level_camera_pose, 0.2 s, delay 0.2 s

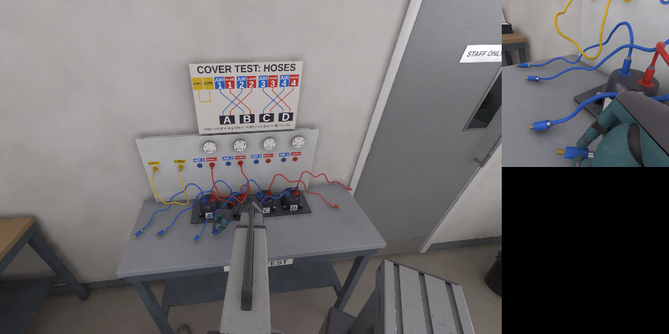R -159 807 654, -44 84 -31, -61 -2 79, 0, tips 13 36 122, 17 57 121, 7 32 70, -7 29 63, -17 29 68. Base. Head -64 35. Camera 1696, 0 58 82, 100 0 0
R460702414456584469439498579000t500500500i500500500m500500500r500500500l500500500 B500500500 E500500

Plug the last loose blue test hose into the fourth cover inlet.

R449697407458583463438504578000t506527487i503477490m500500501r499500500l502501500
